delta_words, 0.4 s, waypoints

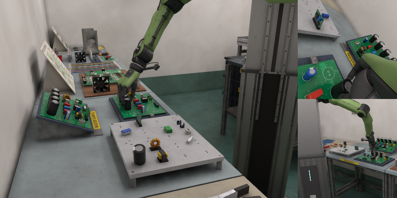R -106 396 1127, -12 99 10, -65 0 -76, 17, tips 15 24 124, 15 68 125, 6 45 63, -10 43 55. Base. Camera 414, -1 33 94, 100 2 0

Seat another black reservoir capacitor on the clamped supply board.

R up 1 close 15t502520495i503480494m500500500r500500500 B500500500
